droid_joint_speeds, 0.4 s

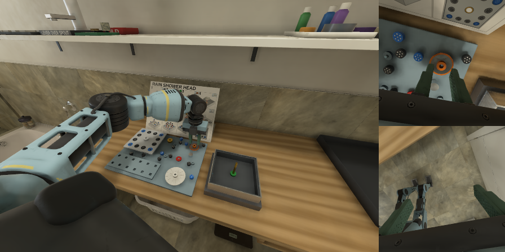R joints 30 115 17 123 -55 96 -143, 315 -386 316, 0 0 -100, 0 -100 0, 110. L joints 111 37 -100 71 93 -80 49, 602 289 58, 0 0 -100, 26 -96 0, 29. Torso joints 448. Base. Head 32 36. Camera 163 46 518, 69 43 -59, 53 -85 0

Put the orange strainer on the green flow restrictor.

[0.00, 0.00, 0.00, 0.00, 0.00, 0.00, 0.00, 0.00, -0.09, -0.01, 0.00, -0.03, -0.05, 0.08, -0.01, 0.73, 0.000, 0.000, 0.000, 0.000, 0.00, 0.00]
